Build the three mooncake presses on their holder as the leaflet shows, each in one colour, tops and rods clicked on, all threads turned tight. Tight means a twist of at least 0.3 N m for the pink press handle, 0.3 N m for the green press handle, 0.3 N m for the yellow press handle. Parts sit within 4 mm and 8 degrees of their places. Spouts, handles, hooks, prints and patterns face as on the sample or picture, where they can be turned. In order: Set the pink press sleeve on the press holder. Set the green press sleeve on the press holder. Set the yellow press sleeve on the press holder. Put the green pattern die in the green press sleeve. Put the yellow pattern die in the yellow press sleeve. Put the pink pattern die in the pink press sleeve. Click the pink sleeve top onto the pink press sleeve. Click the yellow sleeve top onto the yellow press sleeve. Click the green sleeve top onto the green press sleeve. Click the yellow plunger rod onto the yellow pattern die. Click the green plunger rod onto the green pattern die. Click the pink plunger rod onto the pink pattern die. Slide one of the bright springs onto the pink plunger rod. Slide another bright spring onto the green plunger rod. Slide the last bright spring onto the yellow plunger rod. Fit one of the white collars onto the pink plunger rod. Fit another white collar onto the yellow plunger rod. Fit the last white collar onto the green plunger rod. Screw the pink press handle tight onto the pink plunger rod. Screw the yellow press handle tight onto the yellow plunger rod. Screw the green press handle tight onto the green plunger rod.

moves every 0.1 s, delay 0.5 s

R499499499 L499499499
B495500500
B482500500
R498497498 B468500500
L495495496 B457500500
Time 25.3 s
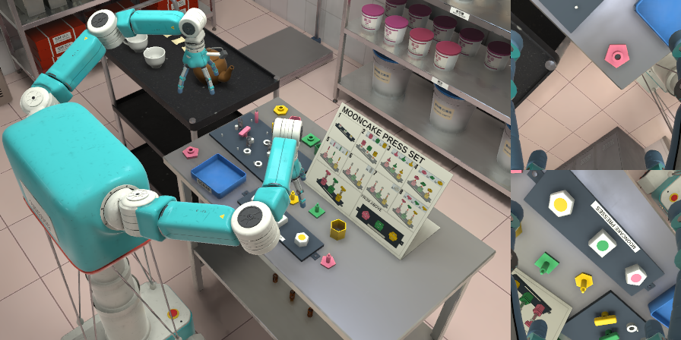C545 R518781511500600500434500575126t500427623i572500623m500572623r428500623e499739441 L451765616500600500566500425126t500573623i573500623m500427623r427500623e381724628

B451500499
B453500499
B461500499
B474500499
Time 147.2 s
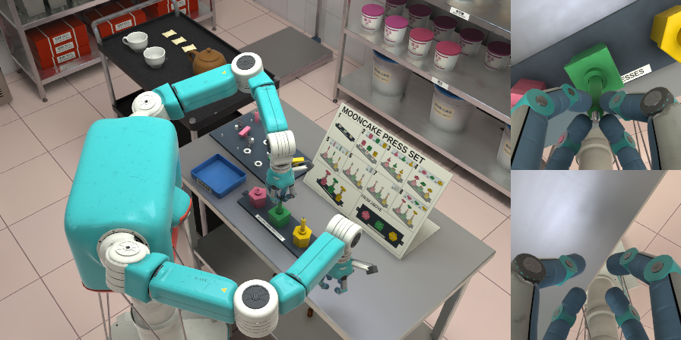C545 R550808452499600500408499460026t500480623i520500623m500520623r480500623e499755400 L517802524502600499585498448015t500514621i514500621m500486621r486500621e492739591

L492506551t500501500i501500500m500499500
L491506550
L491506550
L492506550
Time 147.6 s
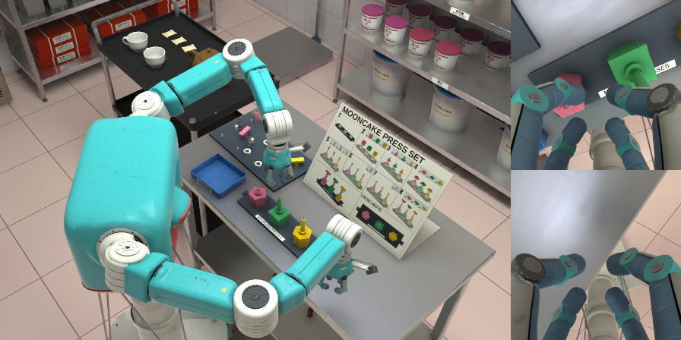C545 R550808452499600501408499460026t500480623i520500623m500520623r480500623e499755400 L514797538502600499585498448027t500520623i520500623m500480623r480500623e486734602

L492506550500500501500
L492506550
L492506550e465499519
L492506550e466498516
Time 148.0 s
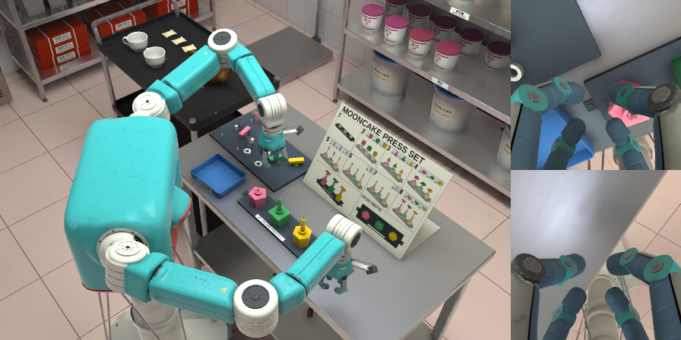C545 R550808452499600501408499460026t500480623i520500623m500520623r480500623e499755400 L511800561502600499585498448029t500521623i521500623m500479623r479500623e473736620

L492506550
L492507551
L492506551
L492506550
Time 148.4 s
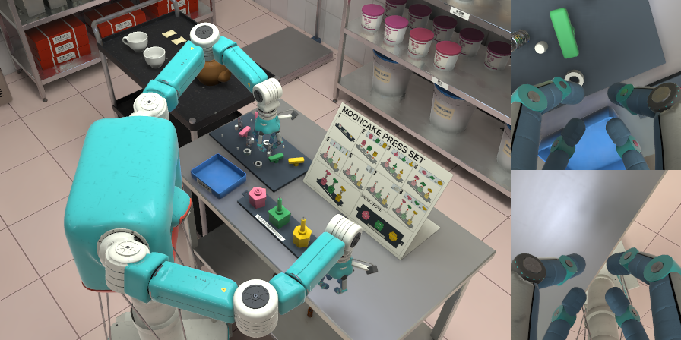C545 R550808452499600501408499460026t500480623i520500623m500520623r480500623e499755400 L507804584501600499585498448029t500521623i521500623m500479623r479500623e457738633

L492506550
L493506550
L493506549
L493506546
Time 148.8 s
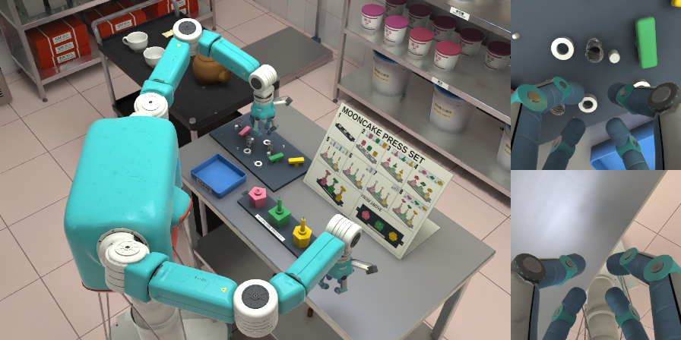C545 R550808452499600500408499460026t500480623i520500623m500520623r480500623e499755400 L504807606501600499585499448029t500521623i521500623m500479623r479500623e442737639

L494504536
L495502525
L497500513
hold
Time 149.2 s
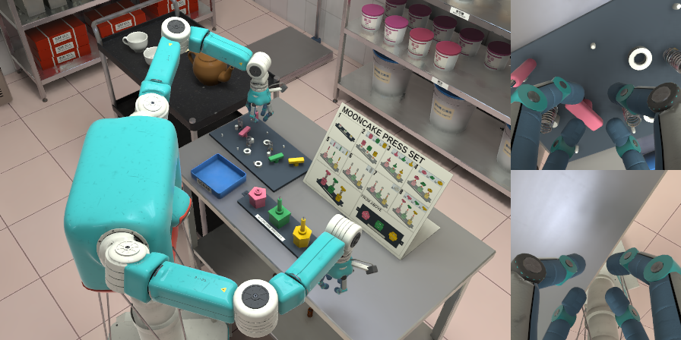C545 R550808452499600500408499460026t500480623i520500623m500520623r480500623e499755400 L500810628501600500585499448029t500521623i521500623m500479623r479500623e432738641

hold
hold
hold
L500505503
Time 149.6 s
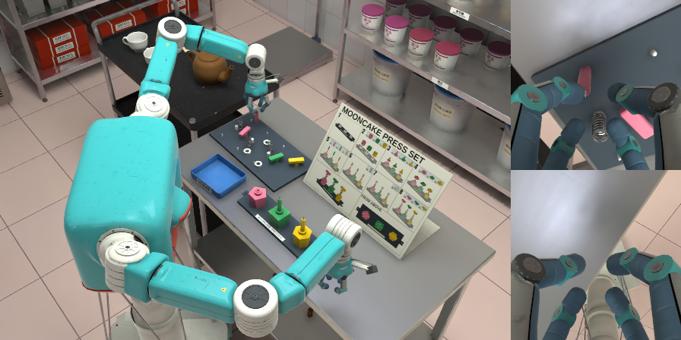C545 R550808452499600500408499460026t500480623i520500623m500520623r480500623e499755400 L498812643501600500585499448029t500521623i521500623m500479623r479500623e428738642

L499511506
L499516505
L499517502
L500515500
L499511500
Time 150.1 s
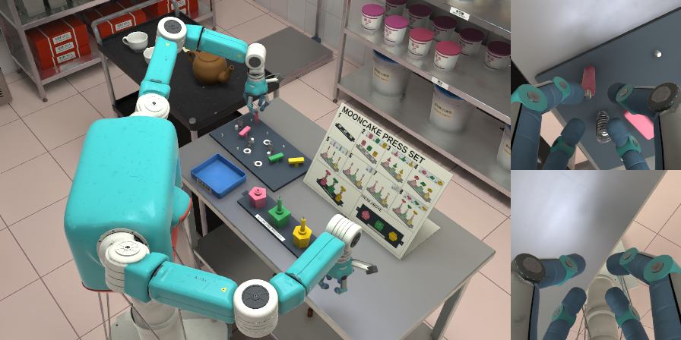C545 R550808452499600500408499460026t500480623i520500623m500520623r480500623e499755400 L498813643501600500585499448029t500521623i521500623m500479623r479500623e428738642

L499505500
hold
hold
Lt500496500i496500500m500504500r504500500
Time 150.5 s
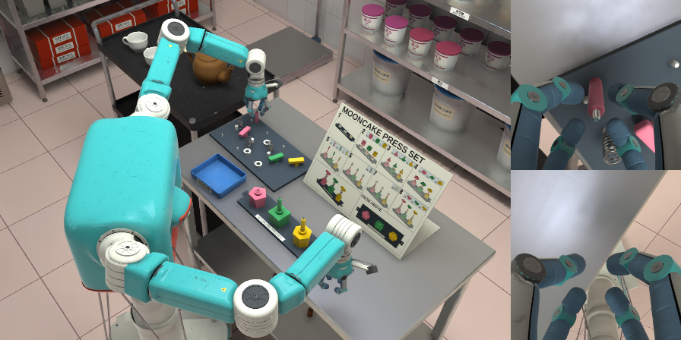C545 R550808452499600500408499460026t500480623i520500623m500520623r480500623e499755400 L498820645501600500585500448029t500521623i521500623m500479623r479500623e430740642

Lt500489500i489500500m500511500r511500500
Lt500492497i488500495m500512495r512500495
Lt500498500i497500500m500503500r503500500
Lt500497499i497500499m500503499r503500499
Lt500486493i482500490m500518490r518500490
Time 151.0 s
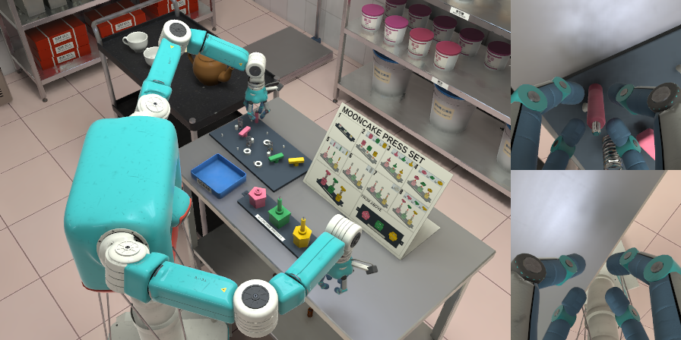C545 R550808452499600500408499460026t500480623i520500623m500520623r480500623e499755400 L498822645501600500585499448029t500521623i521500623m500479623r479500623e430741642

Lt500475483i467500473m500533474r533500473
Lt500473478i463500464m500537465r537500464
L499497500t500475480i465500467m500534468r535500467
L499489500t500476481i466500469m500533469r534500469
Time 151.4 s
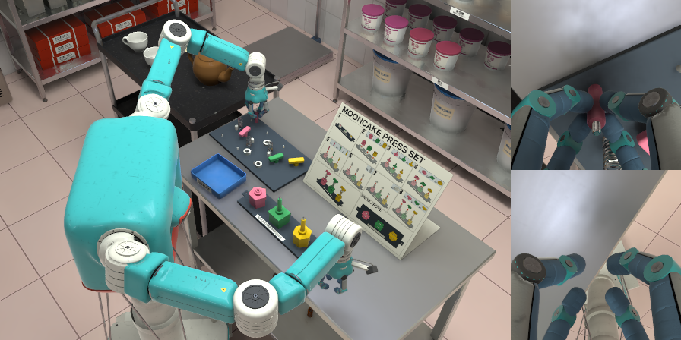C545 R550808452499600500408499460026t500480623i520500623m500520623r480500623e499755400 L498822645501600500585499448013t500514622i513500622m500487622r487500622e430740642

L499479497i467500470m500533470r533500470
L499477484500500501500
L500480469
L500486458
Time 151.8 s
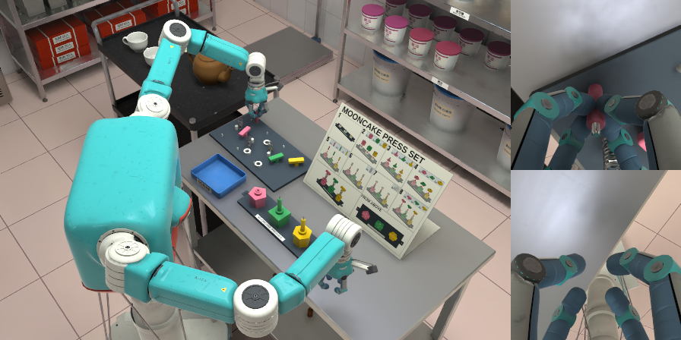C545 R550808452499600500408499460026t500480623i520500623m500520623r480500623e499755400 L498822645501600500585499448006t500510621i510500621m500490621r490500621e430740642

L500490452
L499492450e511496497
L499493450
L500493449500500500500
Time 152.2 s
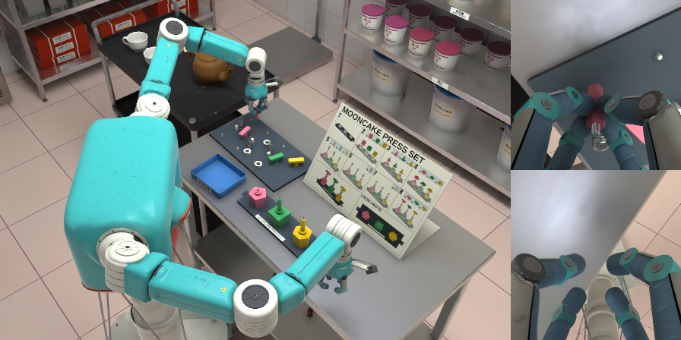C545 R550808452499600500408499460026t500480623i520500623m500520623r480500623e499755400 L498815640500600500585500448006t500510621i510500621m500490621r490500621e429739642

L500493450
L500493450
L499493450
L499493450
